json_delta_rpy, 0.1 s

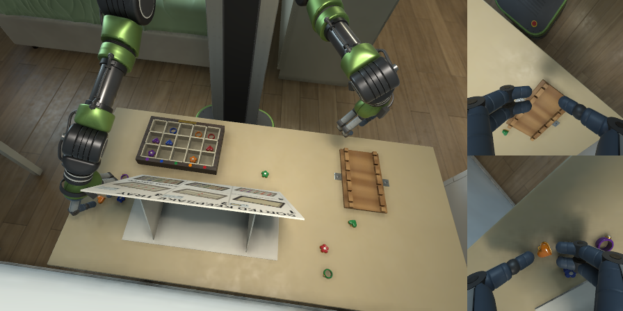R 596 -326 6, 0 0 -100, -83 55 0, 29, tips 0 -24 130, 12 23 131, -12 23 131. L 322 379 109, 0 0 -100, -54 84 0, 36, tips 0 27 130, 12 -26 131, -12 -26 131. Base. Camera 797 56 730, -48 -3 -88, -11 99 3

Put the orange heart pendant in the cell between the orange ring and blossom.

{"right": {"position": {"x": -0.1, "y": -0.4, "z": -1.9}, "grip": 0.15}}
